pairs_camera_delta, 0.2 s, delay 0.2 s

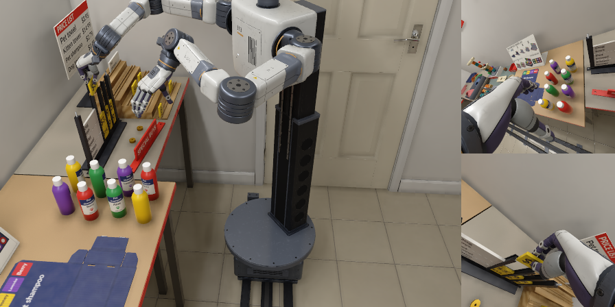R -547 -284 1662, -2 67 74, -99 -10 7, 2, tips 15 36 124, 25 53 126, 6 54 125, -10 40 60, -20 38 54. L -250 -154 1370, 2 79 61, 86 -33 40, 96, tips 15 12 123, 21 -106 124, 4 -106 125, -13 -107 122, -28 -104 102. Base. Camera 1855, -2 -79 -61

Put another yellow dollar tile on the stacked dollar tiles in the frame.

R: position x=+1 y=+3 z=+4 rotation rx=-6.1 ry=+0.0 rz=+0.3 grip=-2 thumb thumb_x=+3 thumb_y=+22 thumb_z=-9 index index_x=-3 index_y=-11 index_z=-5 middle middle_x=+0 middle_y=-10 middle_z=-5 ring ring_x=+0 ring_y=+0 ring_z=+0 little little_x=+1 little_y=+0 little_z=+0 | L: position x=+0 y=+0 z=+0 | base forward=+0 left=+0 turn_left=+0.0
